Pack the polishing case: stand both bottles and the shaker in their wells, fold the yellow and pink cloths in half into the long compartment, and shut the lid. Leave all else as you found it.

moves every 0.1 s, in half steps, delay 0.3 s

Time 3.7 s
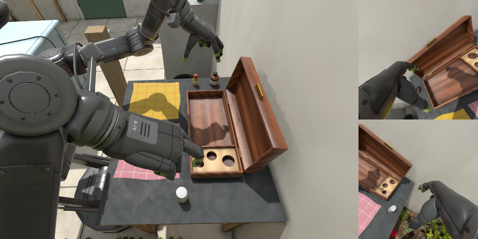C553 R492574287499600500600501502096t515488623i524605624m506606625r490540568l478539561e444579234 L517590387500600500400500498096t515512623i524395624m506394625r490460566l478462560e455597427

L517574572503500497500t500487500i500511500m500512500e468546559
L521582581503500497500t500488500i500511500m500512500
L521582581504500495500t500487500i500511500m500512500
L521582581504500495500t500487500i500511500m500512500
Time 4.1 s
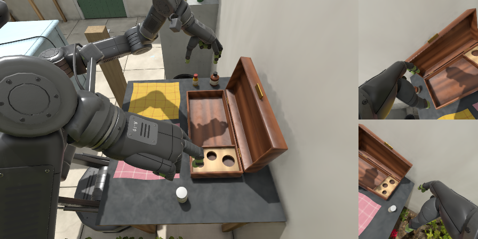C553 R492574287499600500600501502096t515488623i524605624m506606625r490540566l478538560e444579234 L519598394501600501400501498079t515501624i524409626m506405625r490460566l478462560e450602436

L519582579504500495500t500490500i500505500m500510500
L528578581t500497500i500504500m500505500
L542566583504500495500t500498500m500503500
L559548579504500495500t500498500i500504500m500502500l501499499
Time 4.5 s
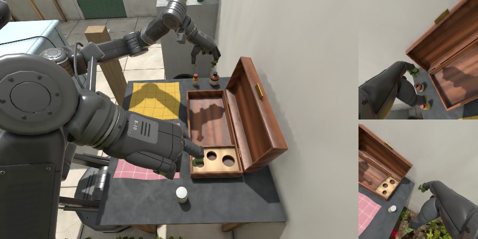C553 R492574287499600500600501502096t515488623i524605624m506606625r490540566l478538560e444579234 L523615410503600504400503498050t515486624i524422626m506420625r490460566l478462560e442612446

L574532571504500495500t500489499i499507499m500506499r500500497l501499498
L567528551504498495500t500499500i500501500m500501500r501500500l501500500
L543538529t500501500i500498500r500500501
L518536510r500500501l500500501
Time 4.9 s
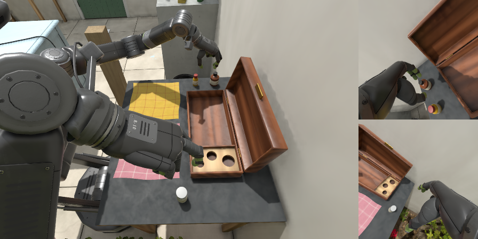C553 R492574287500600500600500502096t515488623i524605624m506606625r490540566l478538560e444579234 L533628427505600506400505498042t515482624i524426626m506425625r490460566l479461560e441615447

L503520503
L498502499
hold
hold
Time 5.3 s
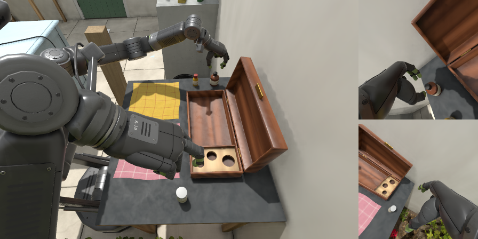C553 R492574287499600500600501502096t515488623i524605624m506606625r490540566l478538560e444579234 L541635433506600507400506497041t515481624i524425626m506425625r490460566l479461560e442617445

hold
hold
hold
L497494497
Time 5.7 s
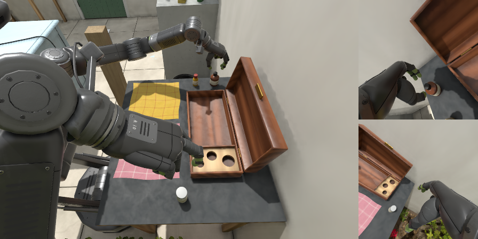C553 R492574287499600500600501502096t515488623i524605624m506606625r490540566l478538560e444579234 L541635432507599507400507497041t515482624i524425626m506425625r490460566l479461560e442617445

hold
hold
hold
L497518500
L497540500
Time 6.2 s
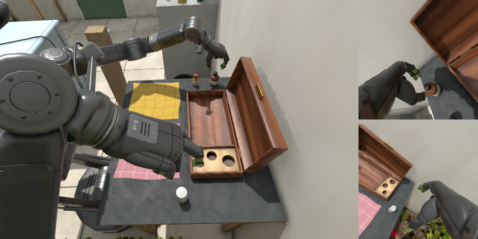C553 R492574287499600500600501502096t515488623i524605624m506606625r490540566l478538560e444579234 L541635432507599507400507497041t515482624i524425626m506425625r490460566l479461560e442617445

L497552500
L498546499
L498526499
hold
L498498499
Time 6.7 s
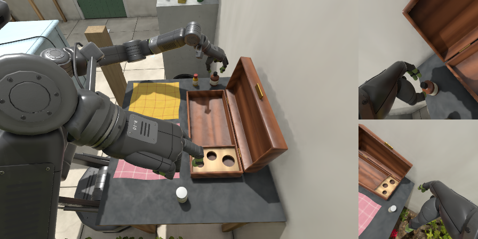C553 R492574287499600500600501502096t515488623i524605624m506606625r490540566l478538560e444579234 L541643432507599507400507497041t515482624i524425626m506425625r490460566l479461560e440621445

hold
hold
Lt500494500i500505500m500505500
hold
Li500505500m500505500
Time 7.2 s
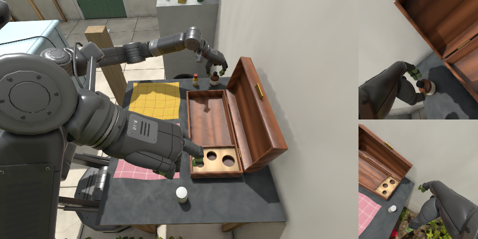C553 R492574287499600500600501502096t515488623i524605624m506606625r490540566l478538560e444579234 L541645432507599507400507497041t515482624i524425626m506425625r490460566l479461560e440622445

Lt500496500i500506500m500505500
Lt500496500i500505500m500505500
Li500506500m501505500
Lt500496500i500506500m501505500
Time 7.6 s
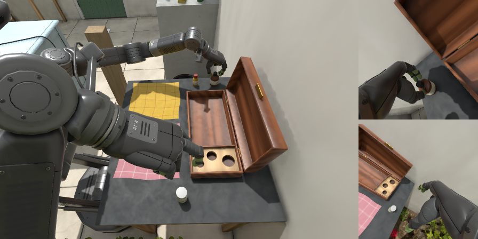C553 R492574287499600500600501502096t515488623i524605624m506606625r490540566l478538560e444579234 L541645432507599507400507497029t515476624i524431626m506431625r490460566l479461560e440622445

Lt500496500i500506500m500505500
Lt500496500i500506500m500505500
Lt500496500i500506500m500505500
Lt500501500i500501500m500505500
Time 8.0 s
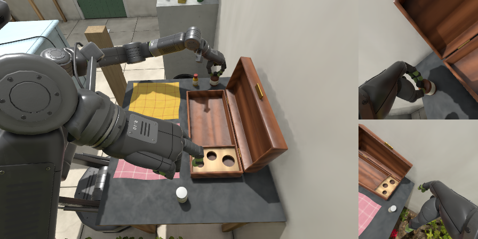C553 R492574287499600500600501502096t515488623i524605624m506606625r490540566l478538560e444579234 L541645432507599507400507497018t515471624i524439626m507438625r490460566l479461560e440622445

Lm500506500
Lt500493498i499505498m500502498
Lt501487497i499508498m500502498r500500497l500500497
Lt501488497i499506498l501500497
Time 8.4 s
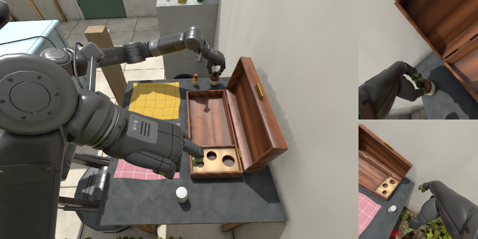C553 R492574287499600500600501502096t515488623i524605624m506606625r490540566l478538560e444579234 L541645432507599507400507497015t515472625i524440626m507443626r490460566l479461560e440622445

Lt501489497i499506498m499503498r500500497
Lt501489497i498507498m499504498r500500497l501499497
L497492500
L497470500r500500497
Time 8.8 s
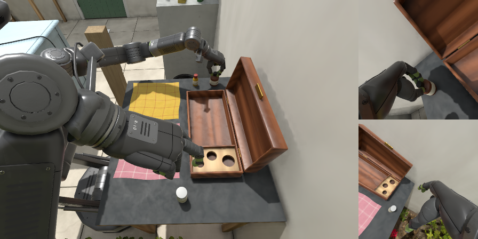C553 R492574287499600500600501502096t515488623i524605624m506606625r490540566l478538560e444579234 L541645432507600507400507497012t515469624i524441626m507442625r490460563l479461557e440622445

L496440499r500500497l500500498
L488416492500502500500
L474414481500506500500t502488497i499508497m500504498r500499497l500500498
L451438461500510500500t502487496i498509497m500505498l500499498
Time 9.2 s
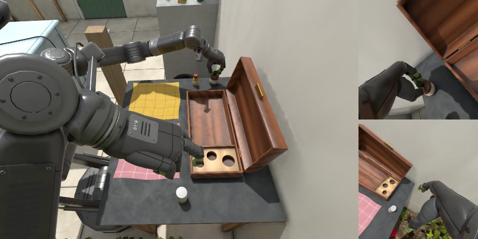C553 R492574287499600500600501502096t515488623i524605624m506606625r490540566l478538560e444579234 L541640432507600507400507497012t515469624i524441626m506442625r490460560l479460554e441620445

L431466442500514500500t502485496i498510497
L438490418500516500500r499499499
L461496404500518500500m500505498l500499499
L488498390499518502500i498510496r500499499
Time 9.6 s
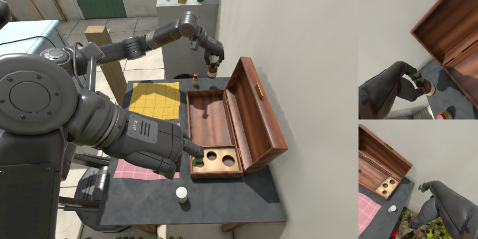C553 R492574287499600500600501502096t515488623i524605624m506606625r490540566l478538560e444579234 L531628423508599507400507505012t515469624i524442626m506442625r490459557l478459552e439617448

L506498385499518502500
L513498385499516502500
L514498388500516500500
L512496390500516500500e538490440
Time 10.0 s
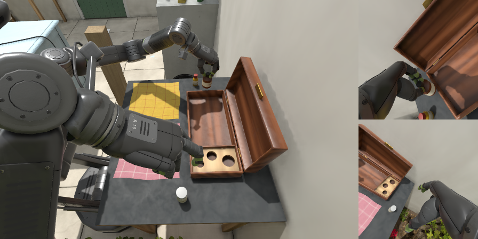C553 R492574287499600500600501502096t515488623i524605624m506606625r490540566l478538560e444579234 L529628405508599506401507515012t515469624i524442626m506442625r490458556l478458551e443620443

L512496390500516500500
L514496388500516500500
L514498388498518499500
L512496390498518499500
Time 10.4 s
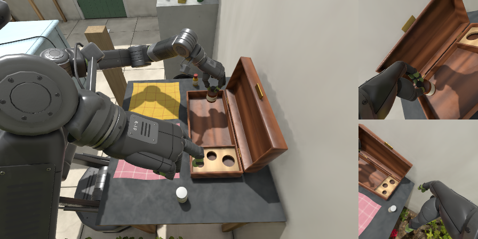C553 R492574287499600500600501502096t515488623i524605624m506606625r490540566l478538560e444579234 L533628383508600505404506526012t515469624i524442626m506442625r490458556l478458551e451618431

L513496393498516499500
L514496391500516497500
L514498391501516498500
L512496390500516500500
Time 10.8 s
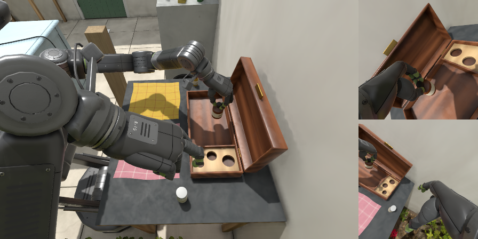C553 R492574287499600500600501502096t515488623i524605624m506606625r490540566l478538560e444579234 L536628361508600504407507537012t515469624i524442626m506442625r490458556l478458551e457616416

L511494391498516499500
L513496393498516499500e506464410
L512500397498516499500e503452413
L510504417500512497500e497452432
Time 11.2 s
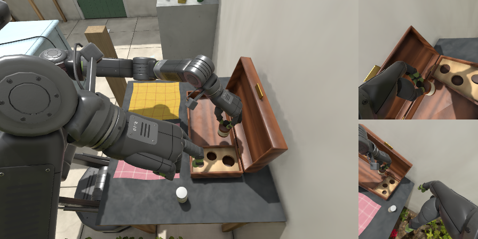C553 R492574286499600500600501502096t515488623i524605624m506606625r490540566l478538560e444579234 L540628336509600503413506549012t515469624i524442626m506442625r490458556l478458551e461611398

L507510443500508497500e496466452
L504510474e497482476
L501508493e499494492
L499502502e500498500
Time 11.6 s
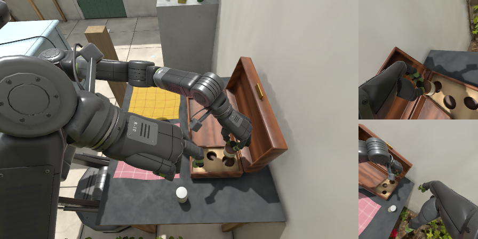C553 R492574286499600500600501502096t515488623i524605624m506606625r490540566l478538560e444578234 L542630321510600503417507555012t515469624i524442626m506442625r490458556l478458551e461603384

hold
hold
hold
hold
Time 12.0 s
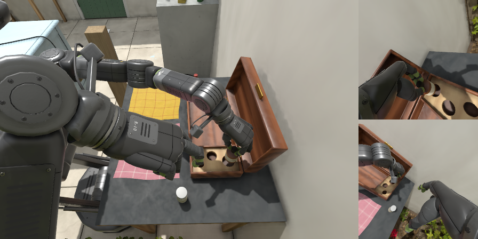C553 R492574287499600500600501502096t515488623i524605624m506606625r490540566l478538560e444579234 L543631319510599502417507555012t515469624i524442626m506442625r490458556l478458551e461602383

hold
hold
L496498507
hold
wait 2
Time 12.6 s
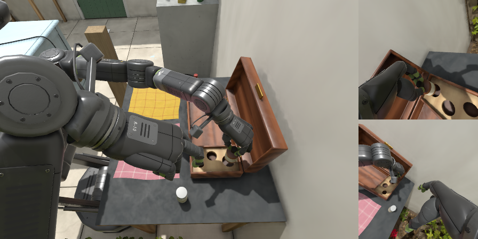C553 R492574286499600500600501502096t515488623i524605624m506606625r490540566l478538560e444579234 L542631320510599502417507555012t515469624i524442626m506442625r490458556l478458551e461602384

L494506500497502503500e499498502
L492518501496500505500e501500508
L492524503496500505500e501504511
L495522503e500504506
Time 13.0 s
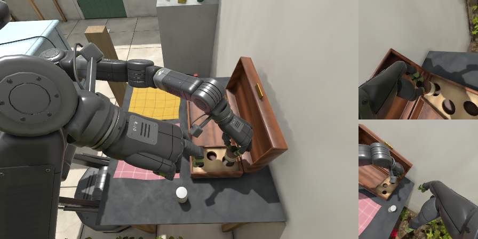C553 R492574286499600500600501502096t515488623i524605624m506606625r490540566l478538560e444579234 L542632320509600502417507555012t515469624i524442626m506442625r490458556l478458551e461603384

L497520503e499504504
L499522502e499502502
L496526502e500504503
L497526503e499502504
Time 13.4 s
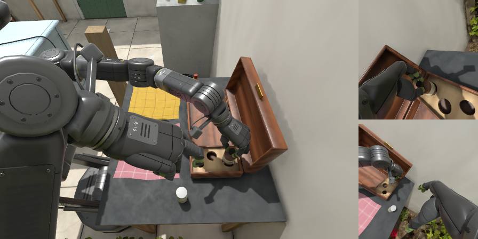C553 R492574287499600500600501502096t515488623i524605624m506606625r490540566l478538560e444578234 L541637320507600500417506555012t515469624i524442626m506442625r490458556l478458551e461603387

L497518503t503485496i498511496m500504499r499499500e499504502
hold
hold
hold
